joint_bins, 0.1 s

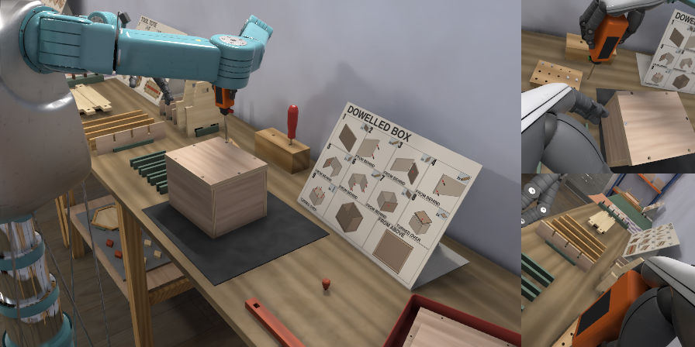R joints 74 53 -73 74 111 -62 -47, 538 -281 248, -3 9 -100, 51 86 7, 34, tips 1 21 122, 21 69 124, 5 72 127. L joints 70 9 -75 90 81 -59 79, 372 -163 287, -62 -58 -52, -78 37 51, 96, tips 16 13 123, 21 -104 125, 4 -106 126. Torso joints 459. Base. Camera -672 -934 739, 80 35 -48, 41 -91 1

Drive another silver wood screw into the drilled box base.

126 118 128 110 126 132 125 51 128 128 128 128 128 128 128 128 128 128 128 128 128 128 128 128 255 128 128 128 128 128 128 128 128 128 128 128 128 128
